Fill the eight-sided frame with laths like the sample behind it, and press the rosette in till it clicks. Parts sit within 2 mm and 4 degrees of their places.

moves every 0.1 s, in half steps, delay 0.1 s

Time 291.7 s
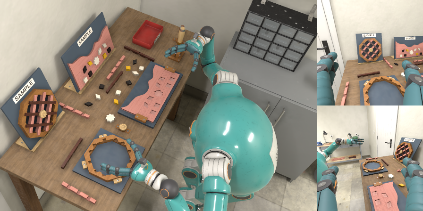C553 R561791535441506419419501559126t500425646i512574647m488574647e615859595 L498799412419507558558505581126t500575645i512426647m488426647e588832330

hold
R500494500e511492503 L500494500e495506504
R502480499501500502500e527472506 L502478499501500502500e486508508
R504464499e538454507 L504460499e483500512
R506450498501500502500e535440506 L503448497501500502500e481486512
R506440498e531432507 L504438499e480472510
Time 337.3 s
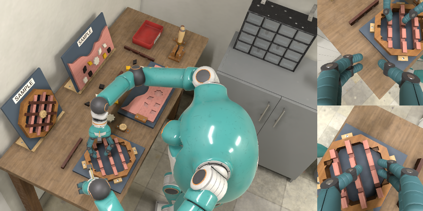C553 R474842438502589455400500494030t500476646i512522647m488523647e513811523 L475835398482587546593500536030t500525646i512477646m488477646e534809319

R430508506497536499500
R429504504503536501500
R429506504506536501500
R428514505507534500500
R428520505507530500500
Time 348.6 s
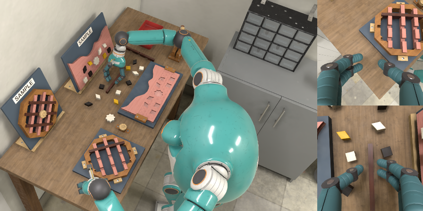C553 R482853550486594470410500543027t500478646i512522647m488522646e565799578 L475835398482587546593500536030t500525646i512477646m488477646e534808319

R498532497
R500526500502500499500
R500516500
hold
R500500500
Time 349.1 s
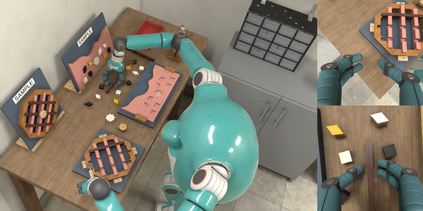C553 R482858550487595471410500543027t500478646i512522647m488522646e564802578 L475835398482587546593500536030t500525646i512477646m488477646e534808319

hold
Rt500505500i500495500m500496500
hold
Rt500506500i500495500m500496500
Rt500506500i500494500m500496500
Rt500506500i500495500m500496500
Rt500506500i500494500m500496500
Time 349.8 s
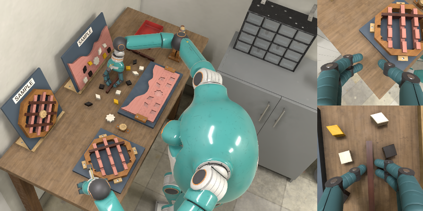C553 R482858550487595471410500543013t500485646i512515647m488516646e564802578 L475835398482587546593500536030t500525646i512477646m488477646e534809319

Rt500501500i500497500m500495500
Ri500499499m500495500
Rt500504498i500497498m500499499
Rt500509497i500495498m500498499
Rt500512496i500493498m500496498
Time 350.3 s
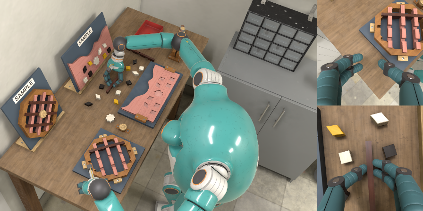C553 R482858550487595471410500543009t500487646i512513647m488513647e564802578 L475835398482587546593500536030t500525646i512477646m488477646e534809319

Ri500492498m500494498
R500496500t500509496i500491497
R500480500m500493497
R500460496500502500500
R501444476500506500500
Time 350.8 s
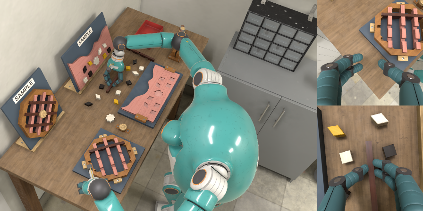C553 R482854550486595471410500544007t500489646i512513647m488514646e564800578 L475835398482587546593500536030t500525646i512477646m488477646e534809319

R501438450500510500500
R501452423500514500500
R503472404500516500500
R505488395500518500500
R503492396500520500500
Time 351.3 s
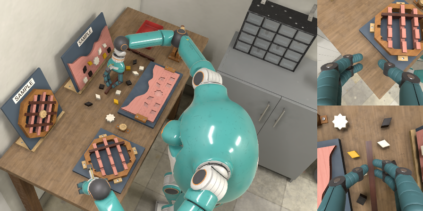C553 R483843531483595473415500553007t500489646i512513647m488514646e559798577 L475835398482587546593500536030t500525646i512477646m488477646e534809319

R503496396500520500500
R505496395500520500500e450518473
R504496394498520501500e444518467
R504496394498520501500
R505498395499520498500
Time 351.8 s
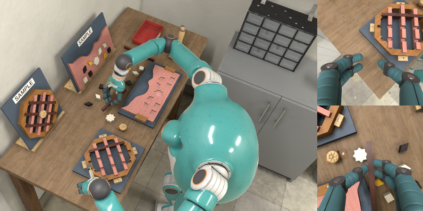C553 R484842503478595477427500568007t500489646i512513647m488514646e544804568 L475835398482587546593500536030t500525646i512477646m488477646e534809319

R505494395500520500500
R505496395498520501500
R505496395498520501500
R505496395500518500500
R505496395500518500500
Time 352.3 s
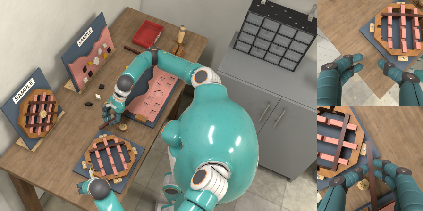C553 R485842474475595480441501581007t500489646i512513647m488514646e525810548 L475835398482587546593500536030t500525646i512477646m488477646e534808319

R503496396500520500500
R503498396500520500500
R505498395498520501500
R505500395498518501500
R505506400500516500500e473494401
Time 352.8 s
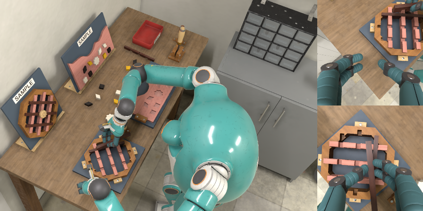C553 R486841445472595485456501590007t500489646i512513647m488514646e512812520 L475835398482587546593500536030t500525646i512477646m488477646e534808319

R506512411500514500500
R503518437498508501500
R501522464
R502514485
hold
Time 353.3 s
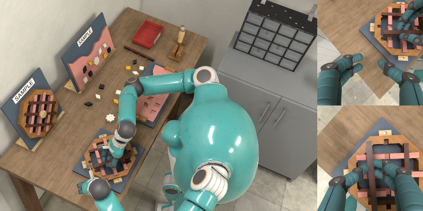C553 R487845428471595488464501593007t500489646i512513647m488514646e510812505 L475835398482587546593500536030t500525646i512477646m488477646e534808319

R500500500500500500500
hold
hold
R500502500500502500500
R502506499501502502500
R502508499501502502500
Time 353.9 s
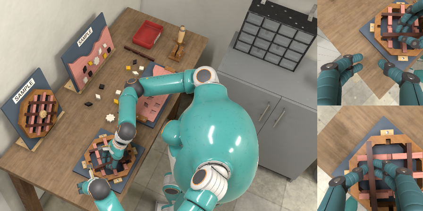C553 R487846427470595488465500594007t500489646i512513647m488514646e510812505 L475835398482587546593500536030t500525646i512477646m488477646e534808319

R502508499501504502500
R500508500503504501500
R500506500503504501500
R502506499501504502500
R502508499501502502500
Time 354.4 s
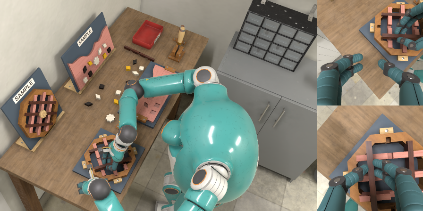C553 R487848427469594491468499595007t500489646i512513647m488514646e511813504 L475835398482587546593500536030t500525646i512477646m488477646e534808319

R500510500
R499510498
R500512500
R500512500
R500512500
